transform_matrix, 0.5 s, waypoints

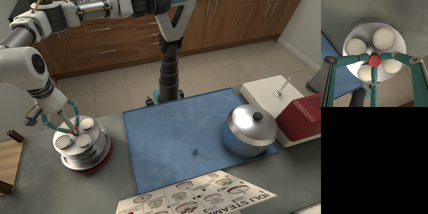R 501 -611 189, 0 0 -100, -91 -42 0, 27, tips 0 -20 199, 18 10 199, -17 9 199. Base. Camera 922 -424 734, -58 22 -79, 36 93 -1
matrix: 0.415 -0.910 -0.001 0.501 -0.910 -0.415 -0.003 -0.611 0.002 0.002 -1.000 0.189; gripper: 0.027; thumb: 0.000 -0.020 0.199; index: 0.018 0.010 0.199; middle: -0.017 0.009 0.199
base: 0.000 0.000 0.000

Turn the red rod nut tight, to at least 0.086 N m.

matrix: -0.691 -0.723 -0.002 0.501 -0.723 0.691 0.002 -0.611 0.000 0.003 -1.000 0.189; gripper: 0.012; thumb: 0.000 -0.010 0.196; index: 0.007 0.005 0.196; middle: -0.005 0.002 0.195
